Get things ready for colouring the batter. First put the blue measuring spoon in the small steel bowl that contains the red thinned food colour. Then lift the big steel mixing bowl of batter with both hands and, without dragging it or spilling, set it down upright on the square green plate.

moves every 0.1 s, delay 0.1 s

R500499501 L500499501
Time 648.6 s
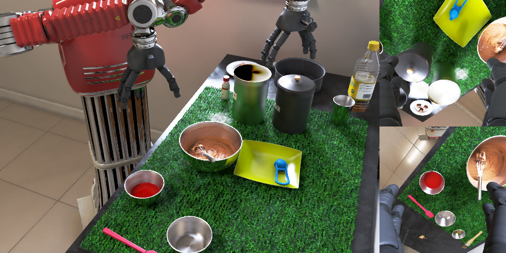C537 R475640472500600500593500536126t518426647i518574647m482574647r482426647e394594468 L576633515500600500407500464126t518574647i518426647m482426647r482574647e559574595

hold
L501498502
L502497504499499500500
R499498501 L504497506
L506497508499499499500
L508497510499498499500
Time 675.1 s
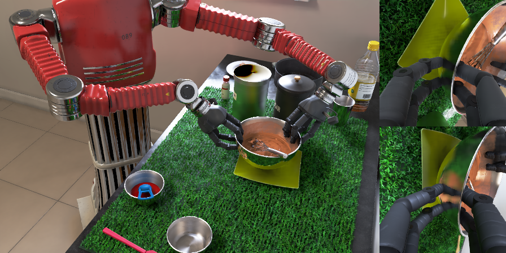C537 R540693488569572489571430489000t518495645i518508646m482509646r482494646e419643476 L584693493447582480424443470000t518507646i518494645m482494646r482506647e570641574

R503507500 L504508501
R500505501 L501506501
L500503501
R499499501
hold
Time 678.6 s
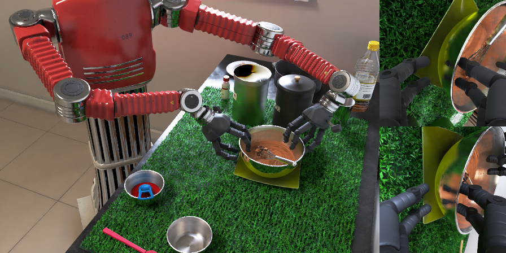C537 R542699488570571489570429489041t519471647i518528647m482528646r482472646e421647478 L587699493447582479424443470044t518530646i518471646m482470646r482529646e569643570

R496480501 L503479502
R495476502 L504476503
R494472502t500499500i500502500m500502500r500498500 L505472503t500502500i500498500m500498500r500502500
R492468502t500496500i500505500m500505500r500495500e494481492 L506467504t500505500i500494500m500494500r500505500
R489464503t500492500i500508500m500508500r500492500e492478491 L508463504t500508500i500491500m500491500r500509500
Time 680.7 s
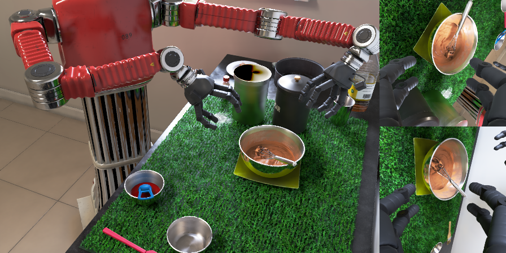C537 R529668490570571489570429489079t519452647i518547647m482548647r482452647e410629469 L598666497447582479423443470079t518548646i518452647m482452646r482548646e570628565

hold
hold
hold
hold
hold
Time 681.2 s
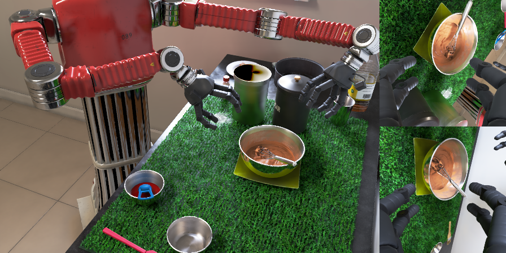C537 R529668490570571489570429489079t519452647i518547647m482548647r482452647e410629469 L598666497447582479423443470079t518548646i518452647m482452646r482548646e570628565

done
